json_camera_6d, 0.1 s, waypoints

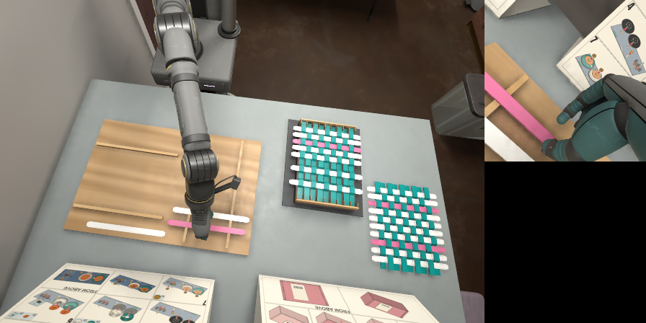R -95 171 616, -5 33 94, -13 94 -33, 12, tips 13 22 104, 13 57 105, 6 37 62. Base. Camera 690, 5 -33 -94
{"arm": {"position": [-0.095, 0.171, 0.616], "rotation": [0.991, 0.134, 0.001, -0.126, 0.935, -0.330], "gripper": 0.012, "thumb": [0.013, 0.022, 0.104], "index": [0.013, 0.057, 0.105], "middle": [0.006, 0.037, 0.062]}, "base": [0.000, 0.000, 0.000]}

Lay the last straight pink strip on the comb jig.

{"arm": {"position": [-0.098, 0.179, 0.633], "rotation": [0.991, 0.131, 0.002, -0.122, 0.936, -0.330], "gripper": 0.012, "thumb": [0.012, 0.021, 0.104], "index": [0.013, 0.057, 0.105], "middle": [0.005, 0.036, 0.062]}, "base": [0.000, 0.000, 0.000]}
